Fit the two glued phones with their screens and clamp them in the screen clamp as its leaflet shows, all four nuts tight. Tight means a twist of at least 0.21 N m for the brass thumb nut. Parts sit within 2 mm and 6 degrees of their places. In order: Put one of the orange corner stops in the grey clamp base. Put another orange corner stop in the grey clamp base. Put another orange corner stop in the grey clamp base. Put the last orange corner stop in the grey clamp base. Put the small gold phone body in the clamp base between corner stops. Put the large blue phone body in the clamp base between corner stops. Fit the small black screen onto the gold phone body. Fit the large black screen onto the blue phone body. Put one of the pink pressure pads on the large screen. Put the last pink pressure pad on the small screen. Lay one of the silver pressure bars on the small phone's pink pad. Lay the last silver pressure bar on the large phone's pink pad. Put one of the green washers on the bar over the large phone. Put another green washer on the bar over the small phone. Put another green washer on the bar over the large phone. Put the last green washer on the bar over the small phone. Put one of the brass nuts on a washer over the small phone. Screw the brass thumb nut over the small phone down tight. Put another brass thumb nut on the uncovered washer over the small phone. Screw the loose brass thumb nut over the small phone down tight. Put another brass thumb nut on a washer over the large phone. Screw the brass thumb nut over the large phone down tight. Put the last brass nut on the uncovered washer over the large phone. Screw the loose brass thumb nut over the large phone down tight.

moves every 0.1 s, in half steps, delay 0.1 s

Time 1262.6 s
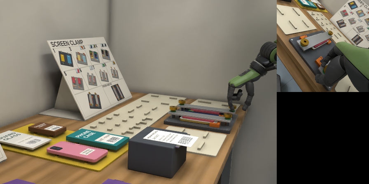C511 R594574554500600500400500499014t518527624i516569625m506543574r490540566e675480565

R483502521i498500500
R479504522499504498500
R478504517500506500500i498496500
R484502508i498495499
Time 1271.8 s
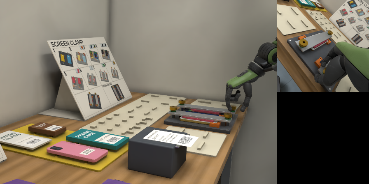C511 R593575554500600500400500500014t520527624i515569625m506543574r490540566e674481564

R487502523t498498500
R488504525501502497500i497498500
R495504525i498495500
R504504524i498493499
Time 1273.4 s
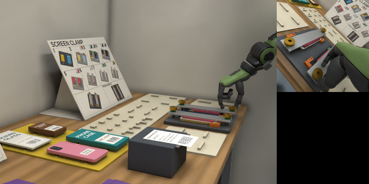C511 R586575560501600500400500505019t510522624i515570625m506543574r490540566e669483569

R488500479t509504500
R484500480t508507499
R480498477499502503500t505510499
R505498479498498501500t502510499
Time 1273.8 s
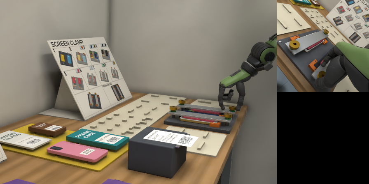C511 R585575556501600501400501505023t517518625i515570625m506543574r490540566e669485565

R559500487500490500500t500509499
R578500500500488500500t497500500
R542500515t496497500
R500500522t496496500
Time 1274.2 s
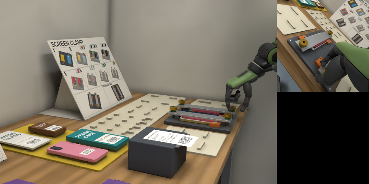C511 R593575554501600500400501500014t519528624i515570625m506543574r490540566e674481564

R487502523
R482504524501504497500i498497500
R477504520499506498500
R480504513500506500500i498493499
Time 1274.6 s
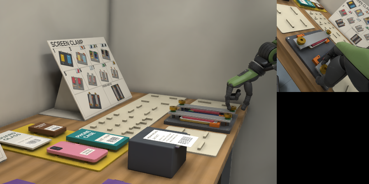C511 R592574557500600500400500500020t515524624i516574626m506543574r490540566e673480568

hold
R493500500i499496499
hold
R497500499
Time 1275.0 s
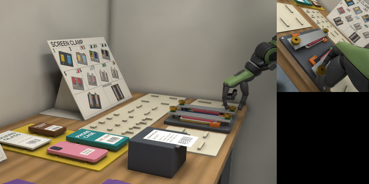C511 R589575559500600500400500503017t515524624i514569625m506543574r490540566e671482569

Ri500501500
R503500501
R511500502500498500500
R521500505500496500500i500501500
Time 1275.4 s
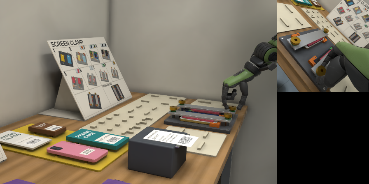C511 R589575559500600500400500503017t515524624i515569625m506543574r490540566e671482568

R522500511500494500500
R520500518
R520502523502496499500i501494500
R511502524
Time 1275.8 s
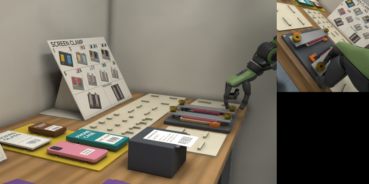C511 R592574561500600500400500500020t515524624i514576626m506543574r490540566e672479572

R471502517500508500500i501490499
R430500507500518500500
R440498490i500499500
R480500477i500502500
